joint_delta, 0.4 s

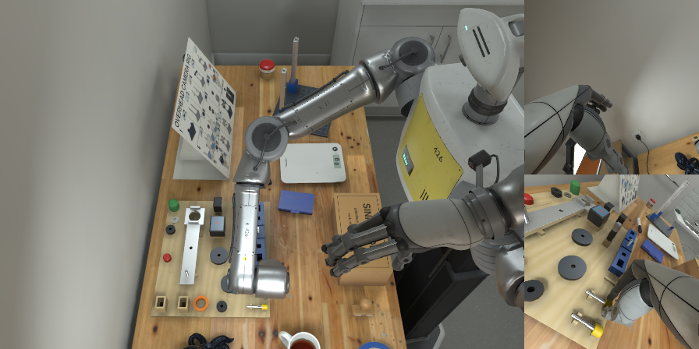R joints 81 4 -105 63 -90 84 -3, 492 70 28, 4 18 -98, -17 -97 -19, 4, tips 16 35 135, 17 64 137, 7 47 80, -11 44 71. L joints 68 108 -1 132 -86 86 -123, 384 291 658, 49 3 -87, -87 -1 -49, 104, tips 9 10 133, 25 -112 135, 6 -113 135, -11 -113 131. Torso joints 920. Base. Camera 571 541 1229, -9 -58 -81, -99 16 0

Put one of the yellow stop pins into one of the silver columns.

R502502502505501500501496t504532486i506468484m500500495r500500496 L496501504500501499500500
